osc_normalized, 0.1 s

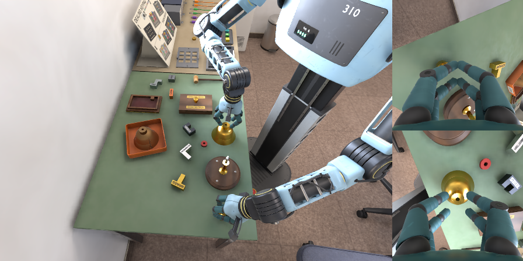R 297 -102 108, 0 0 -100, 66 -75 0, 30, tips 18 -23 131, 19 23 131, -19 23 131, -19 -23 131. L 528 142 45, 29 -37 -88, 41 -79 46, 0, tips 19 6 131, 19 -6 131, -19 -7 130, -19 6 131. Base. Camera 690 212 749, -34 -45 -83, -81 59 1

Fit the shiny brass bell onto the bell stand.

[-0.002, -0.003, -0.003, 0.000, 0.000, 0.000, 0.47, 0.000, 0.000, 0.000, 0.000, 0.000, 0.000, 0.000, 0.000, 0.000, 0.000, 0.000, 0.000, 0.000, 0.000, 0.000, 0.000, 0.000, 0.000, 1.00, 0.000, 0.000, 0.000, 0.000, 0.000, 0.000, 0.000, 0.000, 0.000, 0.000, 0.000, 0.000, 0.000, 0.000, 0.000]
